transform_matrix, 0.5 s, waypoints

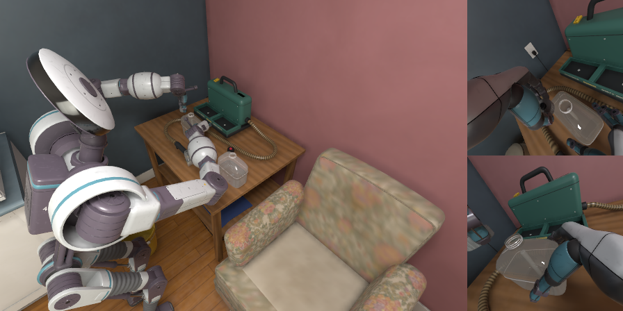R 743 475 811, -1 79 -61, 100 1 -1, 119, tips 21 -14 152, 30 130 154, 6 130 154. L 706 542 952, 0 0 -100, -37 -93 0, 37, tips 22 -27 153, 31 -84 155, 6 -85 154. Base. Camera 119 -726 1797, 45 57 -68, 79 -62 0
right matrix: 0.001 1.000 -0.011 0.743 0.611 0.008 0.791 0.475 0.791 -0.007 -0.611 0.811; gripper: 0.119; thumb: 0.021 -0.014 0.152; index: 0.030 0.130 0.154; middle: 0.006 0.130 0.154
left matrix: 0.930 -0.369 0.003 0.706 -0.369 -0.930 0.000 0.542 0.002 -0.001 -1.000 0.952; gripper: 0.037; thumb: 0.022 -0.027 0.153; index: 0.031 -0.084 0.155; middle: 0.006 -0.085 0.154
base: 0.000 0.000 0.000

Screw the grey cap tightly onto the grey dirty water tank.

right matrix: 0.001 1.000 -0.011 0.743 0.612 0.009 0.791 0.475 0.791 -0.007 -0.611 0.811; gripper: 0.110; thumb: 0.021 -0.008 0.153; index: 0.030 0.128 0.155; middle: 0.006 0.120 0.154
left gripper: 0.022; thumb: 0.026 -0.064 0.142; index: 0.029 -0.058 0.146; middle: 0.006 -0.073 0.150
